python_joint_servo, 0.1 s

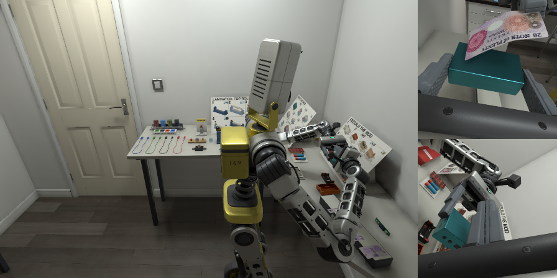R joints 39 29 -46 115 101 -37 64, 392 73 315, 7 100 -1, 30 -1 96, 0. L joints 26 37 -14 103 -71 78 -63, 431 115 249, 3 -96 -29, -100 0 -9, 89. Torso joints 469. Base. Camera -112 -899 868, -6 89 -45, 100 4 -4
right.servo_j([0.679, 0.506, -0.801, 2.001, 1.767, -0.647, 1.125])
right.gripper.move(0.000)
left.servo_j([0.457, 0.640, -0.249, 1.789, -1.241, 1.369, -1.100])
left.gripper.move(0.089)
torso.move(0.469)
base.move(0.000, 0.000, 0.000)

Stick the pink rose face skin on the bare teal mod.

right.servo_j([0.675, 0.502, -0.807, 1.997, 1.760, -0.643, 1.123])
left.servo_j([0.456, 0.640, -0.248, 1.790, -1.240, 1.369, -1.101])
left.gripper.move(0.079)
